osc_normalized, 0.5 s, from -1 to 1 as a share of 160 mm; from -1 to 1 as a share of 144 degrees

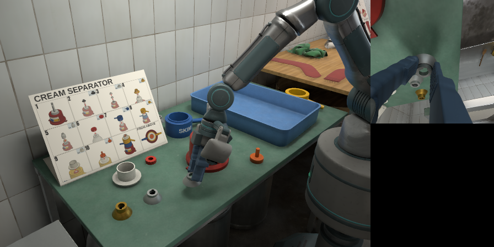R 412 489 71, 6 36 -93, -74 64 20, 28. Base. Camera 36 1102 637, 50 -73 -47, -83 -56 0

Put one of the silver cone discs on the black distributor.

[0.165, -0.403, 0.616, 0.000, -0.004, -0.191, 0.59, 0.000, 0.000, 0.000]
